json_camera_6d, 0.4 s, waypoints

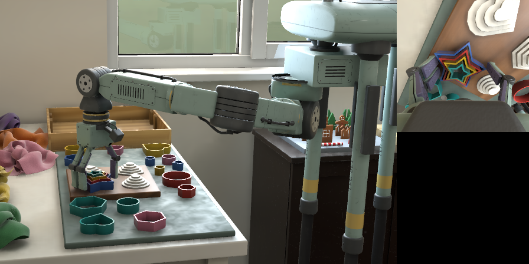R -250 118 1572, -2 97 24, 64 -17 75, 100. Base. Camera 547, 2 -97 -24
{"arm": {"position": [-0.250, 0.118, 1.572], "rotation": [-0.771, -0.169, 0.614, 0.636, -0.171, 0.752], "gripper": 0.100}, "base": [0.000, 0.000, 0.000]}

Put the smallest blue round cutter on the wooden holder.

{"arm": {"position": [-0.245, 0.067, 1.565], "rotation": [-0.771, -0.169, 0.614, 0.636, -0.172, 0.752], "gripper": 0.100}, "base": [0.000, 0.000, 0.000]}
